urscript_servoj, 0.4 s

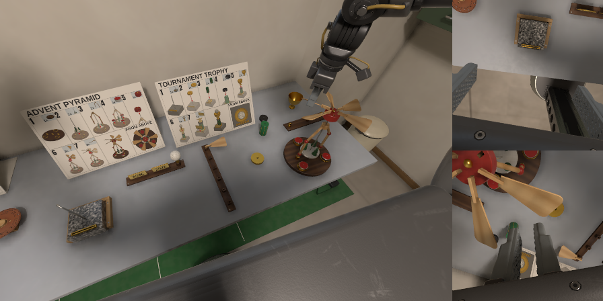R joints 126 52 -131 103 -72 18 -88, 501 -427 1091, 3 2 -100, -70 71 0, 16. L joints -27 140 33 102 -74 40 134, 471 423 1249, 0 0 -100, 0 -100 0, 110. Torso joints 806. Base. Head -17 54. Camera 120 -21 1491, 56 -17 -81, -30 -96 0
servoj([2.2022, 0.9077, -2.2892, 1.8033, -1.2551, 0.3128, -1.5329]) # right
rq_move(218) # right
servoj([-0.4729, 2.4363, 0.5689, 1.7757, -1.2926, 0.7054, 2.3315]) # left
rq_move(0) # left
set_torso([0.806])
set_base([0.000, 0.000, 0.0000])
set_head([-0.2997, 0.9504])

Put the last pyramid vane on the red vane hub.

servoj([1.9957, 0.7026, -2.1852, 1.7354, -1.1509, 0.2636, -1.5890]) # right
rq_move(212) # right
servoj([-0.4738, 2.4365, 0.5689, 1.7745, -1.2922, 0.7061, 2.3308]) # left
set_base([0.000, 0.000, -0.0003])
